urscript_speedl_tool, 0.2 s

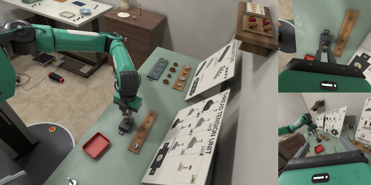R -242 488 84, 81 7 58, 56 17 -81, 110. L -8 597 430, 0 100 0, 91 0 -42, 19. Camera 695, 6 72 69, 100 -8 0

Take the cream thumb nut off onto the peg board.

speedl(in_tool([0.000, 0.000, 0.000, 0.00, 0.00, 0.00]), a=5) # right
rq_move(0) # right
speedl(in_tool([0.003, 0.000, -0.006, 0.00, -0.01, -1.14]), a=5) # left
rq_move(255) # left
